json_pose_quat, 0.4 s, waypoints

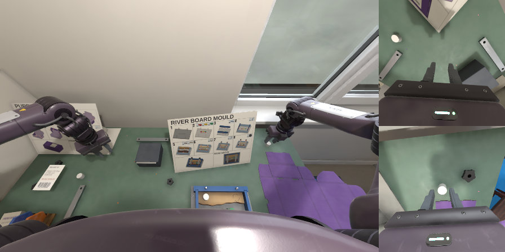R 517 -479 44, 0 0 -100, -1 -100 0, 37. L 401 402 134, 0 0 -100, 64 -77 0, 32. Base. Head 0 52. Camera 130 0 690, 61 0 -79, 0 -100 0
{"right": {"position": [0.517, -0.479, 0.044], "rotation": [0.000, -1.000, 0.005, -0.001], "gripper": 0.037}, "left": {"position": [0.401, 0.402, 0.134], "rotation": [0.001, 0.941, 0.338, 0.001], "gripper": 0.032}, "base": [0.000, 0.000, 0.000], "head": [0.001, 0.909]}

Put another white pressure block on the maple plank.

{"right": {"position": [0.516, -0.480, 0.019], "rotation": [-0.001, -1.000, 0.003, 0.001]}, "left": {"position": [0.401, 0.403, 0.135]}}
